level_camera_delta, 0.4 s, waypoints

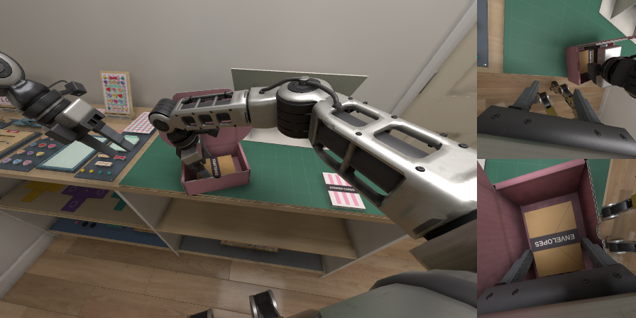R -96 385 348, 33 94 9, 24 1 -97, 95. L -301 266 300, 46 88 11, 88 -44 -18, 66. Base. Head -14 45. Camera 435, 0 71 71, 100 0 0

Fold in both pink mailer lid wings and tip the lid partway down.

R500441500501499501500 L500500500 E501500
